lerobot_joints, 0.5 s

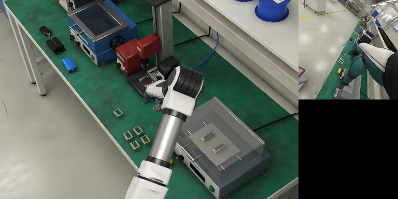R joints -20 -33 -64 72 -3 96 -49, 338 -474 605, 0 0 -100, 100 0 0, 96, tips 15 -12 123, 24 105 124, 6 106 125, -10 40 71. Camera -471 16 1701, 59 -33 -74, -56 -83 -7
{"j1.pos": -19.6, "j2.pos": -33.2, "j3.pos": -64.2, "j4.pos": 72.5, "j5.pos": -3.2, "j6.pos": 96.0, "j7.pos": -48.7, "grip.pos": 100, "thumb_x.pos": 15.0, "thumb_y.pos": -12.3, "thumb_z.pos": 123.0, "index_x.pos": 23.6, "index_y.pos": 105.4, "index_z.pos": 124.3, "middle_x.pos": 6.1, "middle_y.pos": 106.3, "middle_z.pos": 125.3, "ring_x.pos": -10.1, "ring_y.pos": 39.6, "ring_z.pos": 70.6}

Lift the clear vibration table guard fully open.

{"j1.pos": -12.1, "j2.pos": -33.5, "j3.pos": -61.8, "j4.pos": 83.2, "j5.pos": -4.3, "j6.pos": 81.6, "j7.pos": -45.4, "grip.pos": 72, "thumb_x.pos": 15.1, "thumb_y.pos": 6.9, "thumb_z.pos": 124.4, "index_x.pos": 23.6, "index_y.pos": 85.0, "index_z.pos": 125.3, "middle_x.pos": 6.0, "middle_y.pos": 88.2, "middle_z.pos": 125.4, "ring_x.pos": -10.1, "ring_y.pos": 40.0, "ring_z.pos": 66.1}
